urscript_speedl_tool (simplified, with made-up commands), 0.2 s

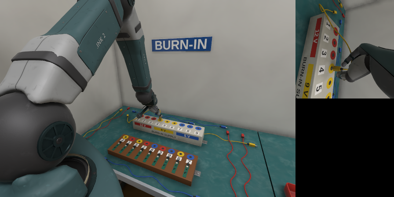R 42 406 718, 55 81 18, -32 0 95, 9, tips 15 30 125, 15 64 125, 6 44 74. Base. Camera 508, -2 39 92, 100 6 0

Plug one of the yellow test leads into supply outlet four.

speedl(in_tool([-0.003, 0.003, 0.002, 0.00, 0.00, 0.00]), a=5)
rq_move(233)
set_thumb([0.000, 0.000, 0.000])
set_index([0.000, 0.000, 0.000])
set_middle([0.000, 0.000, 0.000])
set_base([0.000, 0.000, 0.00])
